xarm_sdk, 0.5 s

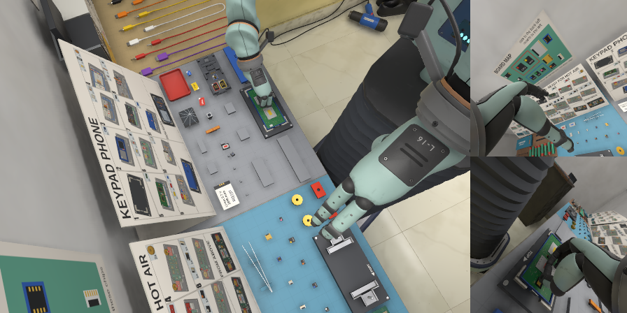R 253 -330 10, 0 1 -100, 34 94 1, 0, tips 15 33 86, 17 44 86, 5 37 60. L 470 -27 463, 0 0 -100, -100 0 0, 81, tips 13 10 103, 18 -89 104, 3 -90 105. Base. Camera 614 -52 799, -23 -25 -94, -71 70 -1
right.set_servo_cartesian([253.4, -329.8, 10.2, 179.6, 0.0, 160.0])
right.set_gripper_position(0)
right.move_thumb(15.3, 33.3, 85.9)
right.move_index(16.8, 43.8, 86.3)
right.move_middle(5.4, 36.6, 59.8)
left.set_servo_cartesian([470.5, -27.0, 463.0, 179.8, -0.1, -90.0])
left.set_gripper_position(850)
left.move_thumb(12.7, 10.3, 103.3)
left.move_index(17.8, -89.0, 104.3)
left.move_middle(3.4, -89.5, 105.2)
base.move(0.0, 0.0, 0.0)

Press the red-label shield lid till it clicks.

right.set_servo_cartesian([253.3, -330.9, 9.5, 180.0, -0.1, 160.1])
right.set_gripper_position(31)
right.move_thumb(14.3, 27.3, 89.9)
right.move_index(15.6, 49.7, 91.4)
right.move_middle(5.4, 36.6, 60.8)
left.set_servo_cartesian([471.0, -28.7, 462.9, 179.8, 0.0, -90.0])
base.move(0.0, 0.1, 0.0)
